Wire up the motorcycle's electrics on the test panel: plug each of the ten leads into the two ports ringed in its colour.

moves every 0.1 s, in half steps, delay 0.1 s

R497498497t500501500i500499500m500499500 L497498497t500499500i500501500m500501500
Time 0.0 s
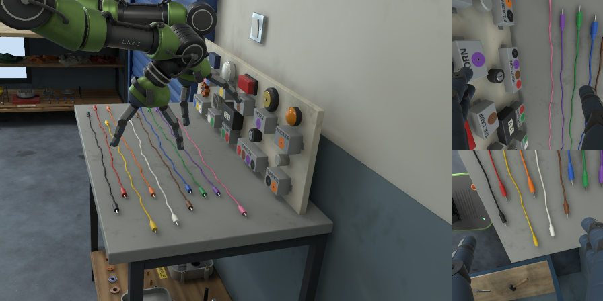C524 R465605491500600500599500516126t500425646i512574647m488574647e415525444 L499597536547588507413548486126t500575645i512426647m488426647e402534520

R501500492499502497500t500509500i500491500m500491500 Lt500491500i500509500m500509500
R506504485494508493500t500512500i500488500m500488500 Lt500488500i500512500m500512500
R516512470486518486500t500511500i500489500m500489500 Lt500489500i500511500m500511500
R529522455477528476500t500510499i500490499m500490499 Lt500489500i500511500m500511500
R538530438472538467500t500511500i500489500m500489500 L492500499501496498500t500489500i500511500m500511500
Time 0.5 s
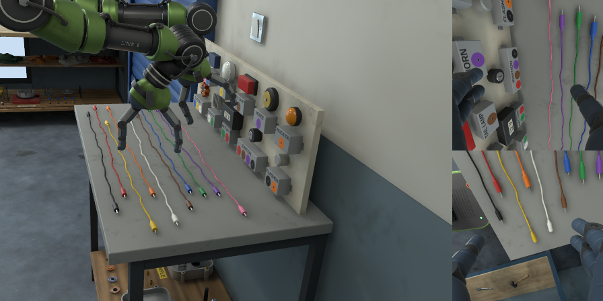C524 R468607487506600493600495508103t500439646i512559647m488559647e414526443 L499597536547588507413548486104t500561646i512440647m488440647e402534520

R545532425469546460500t500511500i500489500m500489500 L484506498500490496500t500489500i500511500m500511500
R546530417467552454500t500512500i500488500m500488500 L472512495498476488500t500489500i500511500m500511500
R545524415467556452500t500511500i500489500m500489500 L464516492497460481500t500489500i500511500m500511500
R541520413470558451500t500511500i500489500m500489500 L462516493495446474500t500489500i500511500m500511500
R539514414473558450500t500512500i500488500m500488500 L462516493493436469500t500489500i500511500m500511500
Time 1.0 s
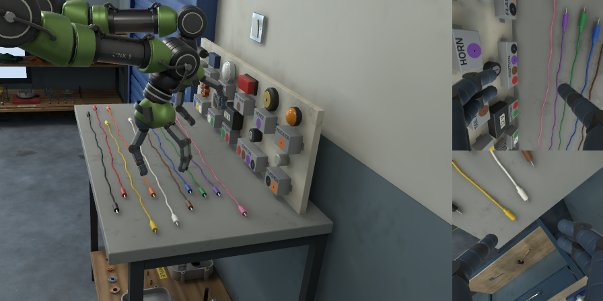C524 R477612473525591468593468481071t500455646i512544647m488544647e411531439 L496599536551585514420553473073t500545646i512456647m488456647e397539519

R534512415475558449500t500512500i500488500m500488500 L464516494493430465500t500489500i500512500m500512500
R531508418478558448500t500512500i500488500m500488500 L464514492493426465500t500488500i500512500m500512500
R524506419482558448500t500512500i500488500m500488500 L467514491493426465500t500488500i500512500m500512500
R520502422485558447500t500513500i500487500m500487500 L469512492493424465500t500487500i500513500m500513500
R515502424490558444500t500506499i500496499m500496499 L471512493493424463500t500497499i500502499m500502499
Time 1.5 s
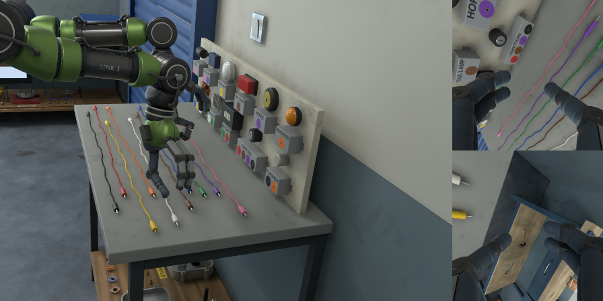C524 R484614455535573442563435457036t500473646i512526647m488526647e406537435 L489602535557573537456566439038t500528646i512473647m488473647e380549515

R512500427493558443500t500518493i500486495m500486495 L470512494493424463500t500487496i500510497m500510497
R509500430497558443500t500505499i500496499m500496499 L472512495493426463500t500495500i500505500m500505500
R505500433500558442500t500516494i500487496m500487496 L472514495493426463500t500489497i500508498m500508498
R504502437505556439500t500495503i500502502m500502502 L472514495493426463500t500479490i500518494m500518494
R502502441509554439500t500505498i500495499m500495499 L473516493491426464500t500497499i500503499m500503499
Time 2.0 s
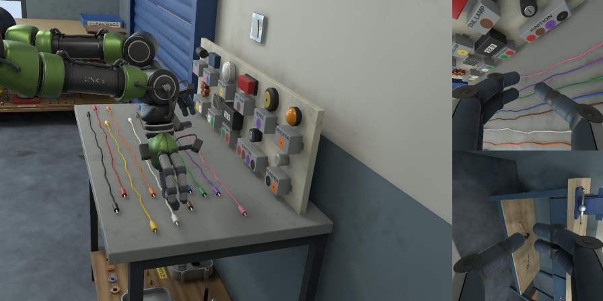C524 R487614440532555423506418443005t500490642i512513644m488513644e399544428 L483605535546561565515566427006t500510641i512487644m488487644e368554511

R500504446514550439500t500491504i500505503m500505503 L470518494491426464500t500509504i500495503m500495503
R500504451518548438500i500504502m500504502 L470520494493424465500i500491504m500491504
R500504457523546438500 L467524496493426463500
R499506461527544438500 L467526496493426463500
R499508470529536443500 L467530496494434465500
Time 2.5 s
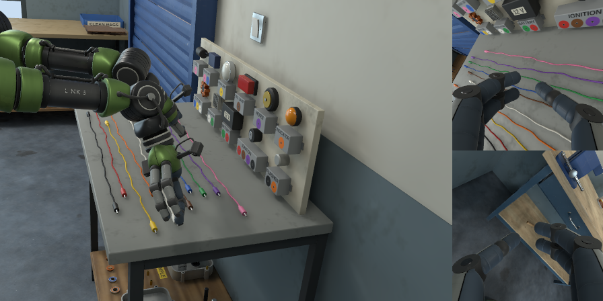C524 R487615430528553420453434441018t500482645i512517647m488517647e392549422 L477609535522556580564553445019t500519645i512483646m488483646e368554508

R501506477526530450500 L467532496494442472500
R500504485522520461500 L469534496496456479500
R499502491517514473500 L471532497495470485500
R498502495511508483500 L479526498
R499500497 L487514499500492496500
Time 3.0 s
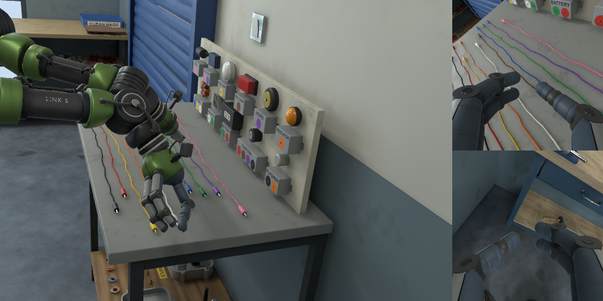C524 R487616427530557423431457442019t500481646i512518647m488518647e387552418 L471615535507557582584541465019t500519645i512483646m488483646e370553506

hold
hold
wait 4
R496498499 L496498500
R496496499 L496496500
hold
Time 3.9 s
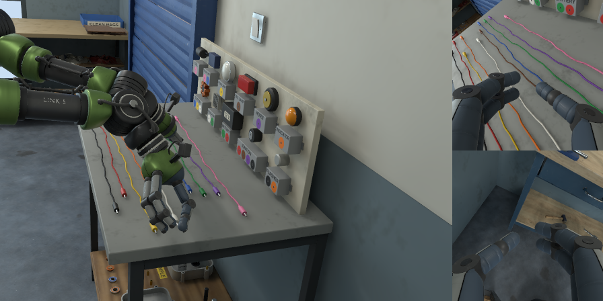C524 R487616426530557424429460442019t500481646i512518647m488518647e386552418 L470616535505557582585540467019t500519645i512483646m488483646e370553506

R496498499 L496498499
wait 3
L498498499
R498498499
L498496499
R498496499e500510500 Le500510500
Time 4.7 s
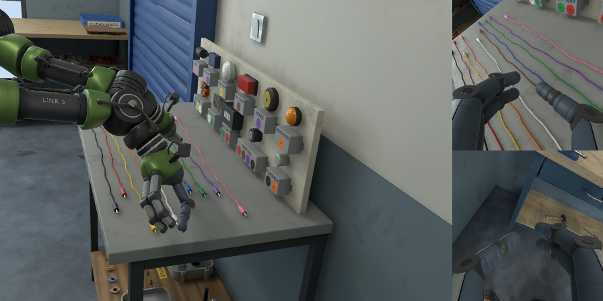C524 R487616426530557424429460442019t500481646i512518647m488518647e385553418 L470616535505557582585540467019t500519645i512483646m488483646e369554506

Re498518499 Le497518501
Re496524499 Le496524500
Re496526499 Le496526500
Re496530499 Le496530500
Re496534499 Le496534500
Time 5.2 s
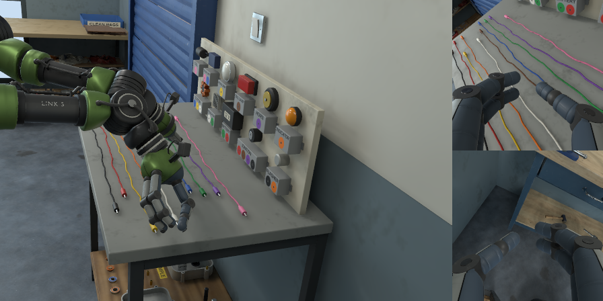C524 R487616426530557424429460442019t500481646i512518647m488518647e385556417 L470616535505557582585540467019t500519645i512483646m488483646e368557506

Re496538499 Le496538500
Re496542499 Le496542500
Re496546499 Le496544500
Re496548499 Le497548501
Re496552499 Le497550501
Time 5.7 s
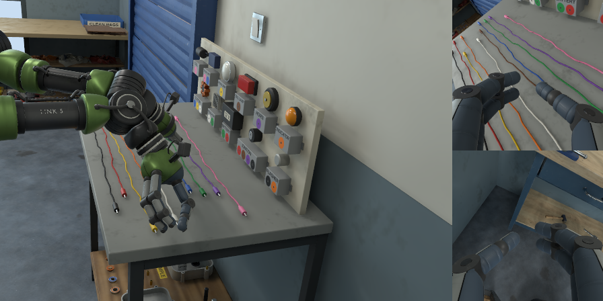C524 R487616426530557424429460442019t500481646i512518647m488518647e383566416 L470616535505557582585540467019t500519645i512483646m488483646e367567506

Re498554499 Le497554501
Re500556500 Le500556500
Re500556500 L497496501e502556501
Re502556501 Le503556499
Re504556501 Le504556500
